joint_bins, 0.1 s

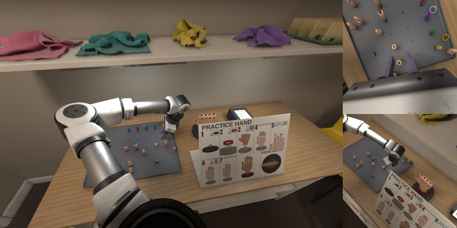R joints -40 102 99 115 92 98 -155, 679 -35 95, 5 40 -92, 99 -14 -1, 30. Torso joints 631. Base. Camera 253 -13 629, 73 -12 -67, -16 -99 0

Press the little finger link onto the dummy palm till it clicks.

124 127 131 129 130 127 123 70 128 128 128 128
